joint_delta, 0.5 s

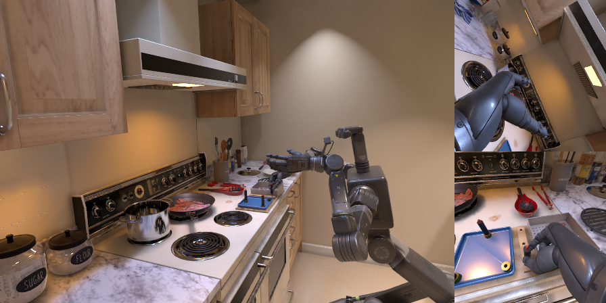R joints 119 34 -92 117 -121 79 -50, 539 -37 75, 29 50 -82, 86 -50 0, 2, tips 15 34 124, 16 58 125, 7 45 64, -10 41 57, -22 41 52. L joints 39 75 39 136 61 -78 138, 395 373 355, 83 -53 17, -55 -83 11, 96, tips 15 12 123, 21 -106 124, 4 -106 125, -13 -107 122, -28 -104 102. Torso joints 172. Base. Camera 117 1536 567, 40 -90 -16, -91 -40 -4

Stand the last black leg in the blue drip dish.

R533406511430537522514498t506534483i507468482m500500498r500502498l500500500 L502505499499502501502500 T499 B500500500
